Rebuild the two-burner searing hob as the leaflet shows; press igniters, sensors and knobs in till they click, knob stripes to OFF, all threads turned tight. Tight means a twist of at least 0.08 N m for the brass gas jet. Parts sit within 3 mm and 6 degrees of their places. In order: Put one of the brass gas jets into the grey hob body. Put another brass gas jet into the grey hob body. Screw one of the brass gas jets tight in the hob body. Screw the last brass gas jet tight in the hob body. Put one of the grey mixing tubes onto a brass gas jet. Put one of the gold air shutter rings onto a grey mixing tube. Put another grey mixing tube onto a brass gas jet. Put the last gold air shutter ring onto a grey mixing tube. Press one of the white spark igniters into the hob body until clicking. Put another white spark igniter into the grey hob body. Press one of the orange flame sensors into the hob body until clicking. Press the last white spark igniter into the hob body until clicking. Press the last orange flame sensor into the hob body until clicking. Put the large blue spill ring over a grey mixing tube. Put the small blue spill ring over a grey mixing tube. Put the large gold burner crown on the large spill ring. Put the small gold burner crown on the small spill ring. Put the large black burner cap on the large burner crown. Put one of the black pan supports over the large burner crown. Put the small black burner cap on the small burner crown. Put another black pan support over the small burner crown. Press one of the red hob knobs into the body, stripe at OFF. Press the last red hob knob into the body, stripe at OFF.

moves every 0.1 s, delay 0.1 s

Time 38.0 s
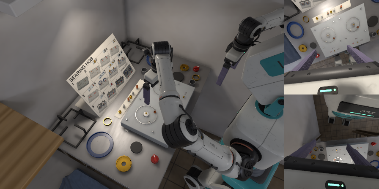C555 R597684406500600500433500426128e661631444 L514692386500600500568500574128e525637312

hold
R500497500 L500497500
R500491500e500491500 L500491500e500491500
R500483500e500482500 L500482500e500482500
R500477500e500478500 L500476500e500478500
R500475500e500478499 L500475500e501478501
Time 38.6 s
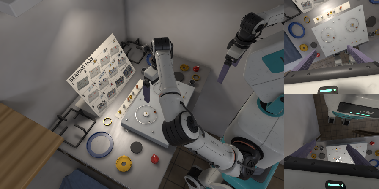C555 R597678406500600500433500426128e661627444 L514686385500600500568500574128e525633312

R500476500e500479499 L500477500e501479501
R500479500e500480500 L500480500e500480500
R500482500e500481501 L500482500e499480500
R500487500e500481502 L500487500e498481499
L500494500
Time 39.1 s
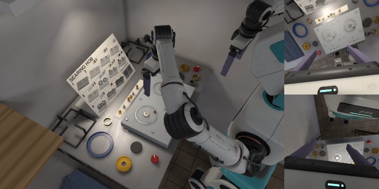C555 R597666406500600500433500426128e661615443 L514674385500600500568500574128e525621312

hold
hold
hold
hold
B500500501
B500500505
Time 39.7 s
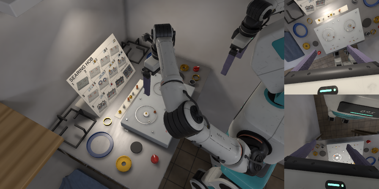C555 R597666406500600500433500426128e661613444 L514674385500600500568500574128e525619312

B500500514
B500500524
B500500534
L499500499 B501500542
B501500550
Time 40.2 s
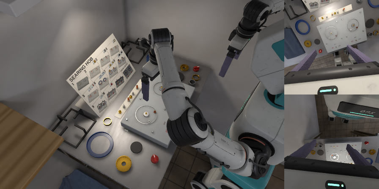C555 R591666403500600500439500421128e650613446 L511673375500600500561500579128e528619301

R499500500 B501500557
L500500499 B500500564
B501500569
R500499499 B501500573
B501500577
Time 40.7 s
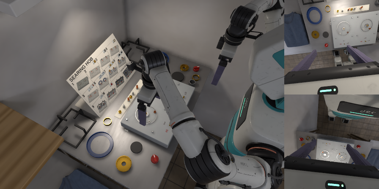C555 R579666393500600500457500410128e629613448 L505673349500600500543500590128e536619282

B501500580
B501500581
B501500580
B500500579
B500500577
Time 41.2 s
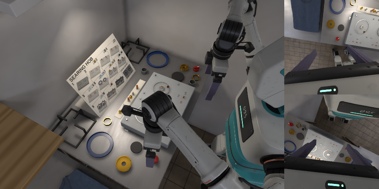C555 R564666375500600500486500401128e596613442 L507674311500600500515500599128e557619256

B501500574
B501500569
B501500564
B501500557
B501500550
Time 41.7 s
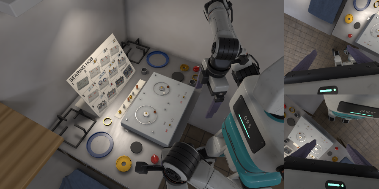C555 R556666355500600500513500401128e569613428 L519674279500600500487500599128e582619239

B500500542
B500500533
L500500501 B500500524
R500500501 B500500514
L499500501 B502500505
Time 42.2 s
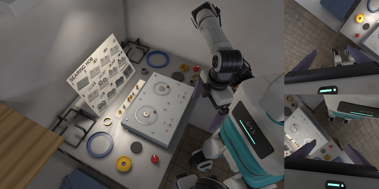C555 R555666344500600500527500404128e556613418 L529673263500600500473500596128e597619233

B510500500
B524500500
B539500500
R496502499 B551500500
B556500501
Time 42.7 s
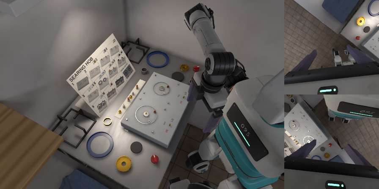C555 R546665341500600500528500404128e546613415 L521673260499600500472500596128e589619231

B554500501
B548500500
B537500500
B521500500
B506500499
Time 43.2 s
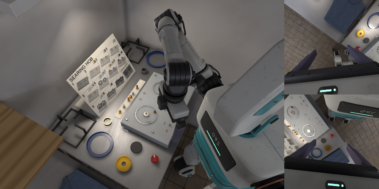C555 R519666333501600500528500404128e520613408 L494674252500600500472500596128e562619223

B500500493
B501500483
B504500472
L497502501 B506500462
R500500501 B507500453
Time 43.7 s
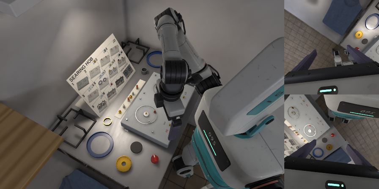C555 R518666336500600500524500403128e522613410 L489673256500600500476500597128e555619224

B508500445
L500499501 B509500438
B510499432
B510499427
R500500501 L500500501 B511499424
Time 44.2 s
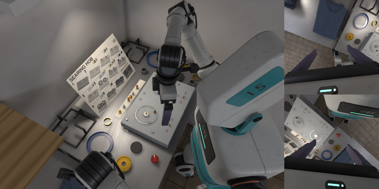C555 R517666352500600500502500400128e537613423 L471674280500600500498500600128e529619234

B511500422
B511499420
B511499420
B511499422
B510500426
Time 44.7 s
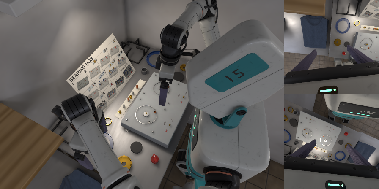C555 R521666373500600500473500404128e562613435 L456674318500600500527500596128e498619257

B510500431
B509499436
B508499442
B507500450
B506500459
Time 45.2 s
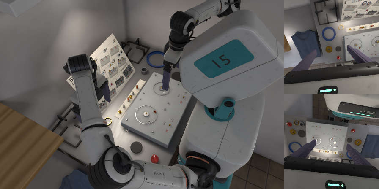C555 R530666389500600500449500414128e585613439 L453674353500600500551500586128e478619283

L499500498 B504500469
B503500478
B502500488
R499500499 L500500499
hold
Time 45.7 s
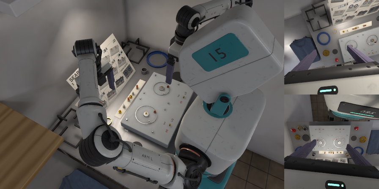C555 R535666395500600500440500420128e595613439 L454673367500600500560500580128e472619295

hold
hold
hold
hold
hold
